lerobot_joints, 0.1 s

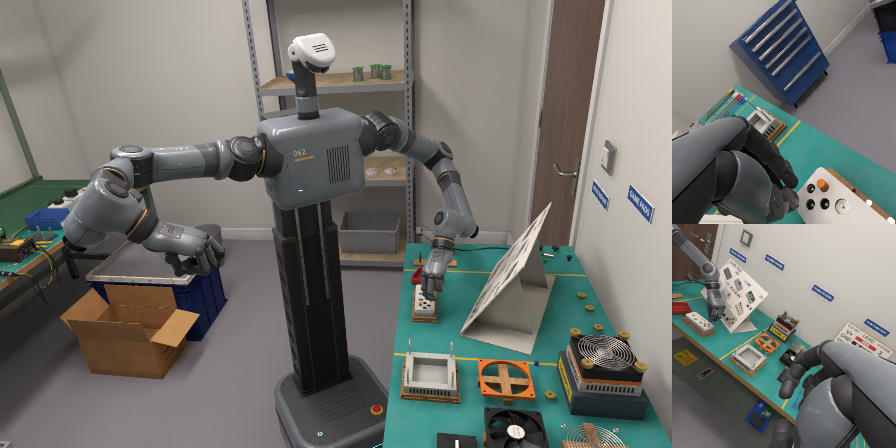R joints 53 98 -57 72 -35 87 106, 500 -419 432, -12 15 -98, 43 90 9, 10, tips 17 28 108, 26 65 109, 6 44 75, -13 40 66. L joints -20 61 -15 114 -100 37 133, 368 206 85, 6 -7 -100, -63 77 -9, 1, tips 17 -39 123, 24 -55 125, 6 -56 124, -14 -42 57. Torso joints 764. Base. Camera 1363 -476 910, -83 34 -44, 41 91 -8
{"right_j1.pos": 53.5, "right_j2.pos": 97.6, "right_j3.pos": -56.6, "right_j4.pos": 71.6, "right_j5.pos": -34.7, "right_j6.pos": 87.4, "right_j7.pos": 105.8, "right_grip.pos": 11, "right_thumb_x.pos": 17.3, "right_thumb_y.pos": 27.7, "right_thumb_z.pos": 107.8, "right_index_x.pos": 25.6, "right_index_y.pos": 64.8, "right_index_z.pos": 109.3, "right_middle_x.pos": 5.6, "right_middle_y.pos": 44.0, "right_middle_z.pos": 74.7, "right_ring_x.pos": -13.1, "right_ring_y.pos": 40.3, "right_ring_z.pos": 66.4, "left_j1.pos": -20.3, "left_j2.pos": 60.6, "left_j3.pos": -15.3, "left_j4.pos": 113.8, "left_j5.pos": -100.0, "left_j6.pos": 37.0, "left_j7.pos": 133.0, "left_grip.pos": 1, "left_thumb_x.pos": 16.7, "left_thumb_y.pos": -38.5, "left_thumb_z.pos": 123.1, "left_index_x.pos": 24.2, "left_index_y.pos": -54.9, "left_index_z.pos": 124.5, "left_middle_x.pos": 5.6, "left_middle_y.pos": -56.2, "left_middle_z.pos": 124.2, "left_ring_x.pos": -13.5, "left_ring_y.pos": -42.5, "left_ring_z.pos": 56.6, "t1.pos": 764.4, "forward.pos": 0.0, "left.pos": 0.0, "turn_left.pos": 0.0}

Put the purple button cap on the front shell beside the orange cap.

{"right_j1.pos": 53.5, "right_j2.pos": 97.6, "right_j3.pos": -56.6, "right_j4.pos": 71.5, "right_j5.pos": -34.7, "right_j6.pos": 87.4, "right_j7.pos": 105.8, "right_grip.pos": 10, "right_thumb_x.pos": 17.6, "right_thumb_y.pos": 27.6, "right_thumb_z.pos": 107.2, "right_index_x.pos": 25.4, "right_index_y.pos": 64.8, "right_index_z.pos": 109.3, "right_middle_x.pos": 5.6, "right_middle_y.pos": 44.0, "right_middle_z.pos": 74.3, "right_ring_x.pos": -13.2, "right_ring_y.pos": 40.4, "right_ring_z.pos": 66.2, "left_j1.pos": -18.8, "left_j2.pos": 60.9, "left_j3.pos": -16.1, "left_j4.pos": 114.2, "left_j5.pos": -103.0, "left_j6.pos": 38.3, "left_j7.pos": 136.7, "left_grip.pos": 0, "left_thumb_x.pos": 17.6, "left_thumb_y.pos": -46.6, "left_thumb_z.pos": 120.7, "left_index_x.pos": 24.2, "left_index_y.pos": -50.6, "left_index_z.pos": 122.7, "left_middle_x.pos": 5.6, "left_middle_y.pos": -51.2, "left_middle_z.pos": 122.0, "left_ring_x.pos": -13.4, "left_ring_y.pos": -42.2, "left_ring_z.pos": 56.8, "t1.pos": 764.4, "forward.pos": 0.0, "left.pos": 0.0, "turn_left.pos": 0.0}
